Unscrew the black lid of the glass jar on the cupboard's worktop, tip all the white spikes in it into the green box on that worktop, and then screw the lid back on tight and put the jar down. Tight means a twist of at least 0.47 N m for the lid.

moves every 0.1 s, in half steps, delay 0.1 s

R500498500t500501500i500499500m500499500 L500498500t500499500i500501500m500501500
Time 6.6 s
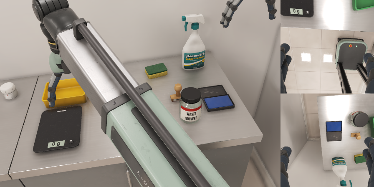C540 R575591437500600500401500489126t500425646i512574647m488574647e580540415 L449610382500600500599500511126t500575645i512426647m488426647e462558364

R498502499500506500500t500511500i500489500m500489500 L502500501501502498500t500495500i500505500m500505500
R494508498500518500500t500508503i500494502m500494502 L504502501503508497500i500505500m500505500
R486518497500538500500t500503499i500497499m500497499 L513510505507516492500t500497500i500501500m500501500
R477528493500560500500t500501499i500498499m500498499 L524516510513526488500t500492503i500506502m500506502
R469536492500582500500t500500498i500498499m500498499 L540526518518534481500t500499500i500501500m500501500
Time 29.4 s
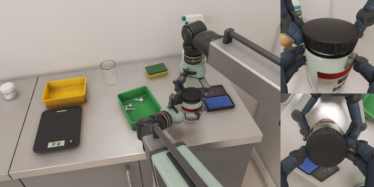C540 R533655428501600503423499564062t500458645i512538646m488537646e544595404 L532668427566528569572499431074t500548646i512456647m488456647e498641363

R502502501502636501500
R501502498502634501500
R501502498500634500500m500476493
R501502498500634500500
R501502498500636500500
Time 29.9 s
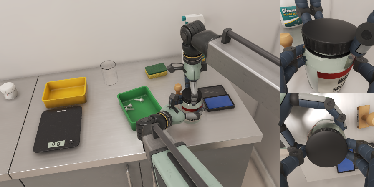C540 R533655428503600501522498598062t500458645i512538646m488537646e543595405 L532668427567528569572499431074t500548646i512456647m488456647e498641363

R501502498500634500500
R501502498500626500500
R500500500500614500500
R500500500500596500500
R500500500500582500500
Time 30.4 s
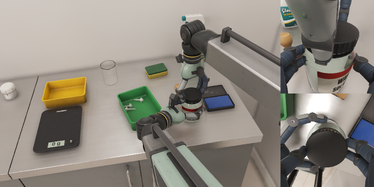C540 R533655427503600498590498544062t500458645i512538646m488537646e543595407 L532668427567528569572499431074t500547646i512456647m488456647e498641363

R500500500500566500500
R500500500500552500500
R500500500500540500500
R500500500500528500500
R500500500500518500500
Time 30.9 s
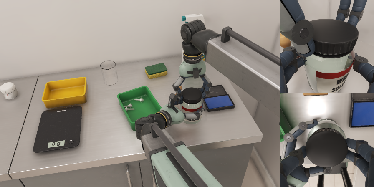C540 R533655427502600497599498511062t500458645i512538646m488537646e544595407 L532668427568528568571499429074t500547645i512456647m488456647e498641363

R500500500500512500500
hold
hold
hold
R501500498500518500500
R501500498500530500500
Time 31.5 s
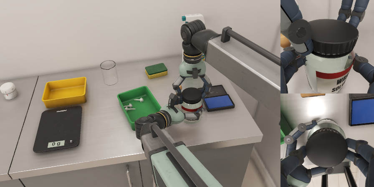C540 R533655427502600497600498506062t500458645i512538646m488537646e544596407 L532668427568528568571499429074t500547645i512456647m488456647e498641364

R500500500500536500500
R500500500500536500500
R500500500500528500500 Li500527495m500528495
hold
hold
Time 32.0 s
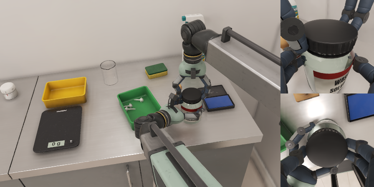C540 R533655427502600497600498491062t500458645i512538646m488537646e544596407 L532668427570528566569499428075t500547645i512455647m488455647e497641364

hold
Rt500524496i500480496m500481496 L498498499t500477498i500521497m500521497
R500498500t500508499i500493499m500493499 Lt500492500i500507500m500507500
Rt500499500i500501500m500501500 L496498499t500501500i500499500m500499500
R502496501t500497500i500503500m500503500 L499498497500488500500t500503500i500497500m500497500
Rt500496500i500505500m500505500 Lt500504500i500495500m500495500
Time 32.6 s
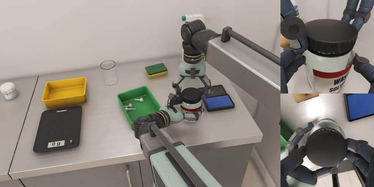C540 R533655427502600497599498488066t500456645i512539646m488538646e544595407 L531668427568528568571499429079t500549644i512454648m488453648e497641363

R502494501t500489500i500513500m500514500 L500496496t500511500i500487499m500488499
R500488500m500511500 L493494491t500510501i500490499
R500478500t500495500i500508500m500508500 L485492483t500506501i500494499m500494499
R502462501i500502500 L473486470t500500501
R504446501t500502500 L461478457
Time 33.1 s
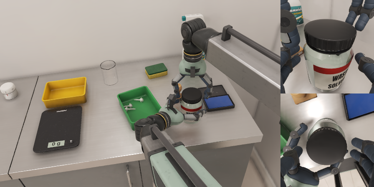C540 R533653427502600497599498485088t500446645i512551646m488551646e544593407 L530667425566528570573499431100t500560645i512443647m488442647e496640360

R507430505 L453468446t500499500
R510422508 L448462442
R512420513 L449458445
R514424514 L454458449
R514438514 L464462460
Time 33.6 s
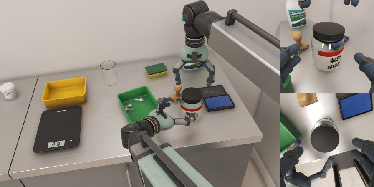C540 R535638429502600497599498485086t500448645i512551646m488551646e545579409 L519660413566528570573499431098t500558646i512443647m488443647e489633349

R511454511 L474470472
L487482484
R503488503
hold
hold
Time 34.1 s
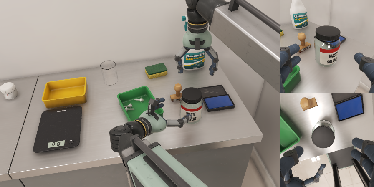C540 R536631431502600497599498485086t500448645i512551646m488551646e546574411 L515655409566528570573499431098t500558645i512443647m488443647e486630346

hold
hold
hold
hold
hold
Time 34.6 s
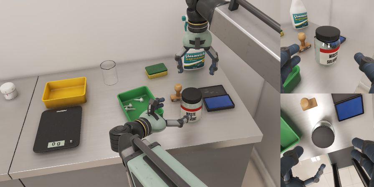C540 R536630431502600497599498485086t500448645i512551646m488551646e546574411 L515655409566528570573499431098t500558645i512443647m488443647e486630346

hold
hold
hold
hold
hold
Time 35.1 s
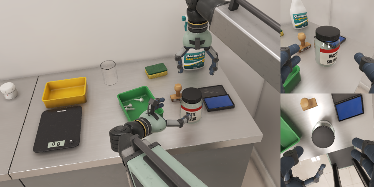C540 R536630431502600497599498485086t500448645i512551646m488551646e546574411 L515655409566528570573499431098t500558645i512443647m488443647e486630346

done
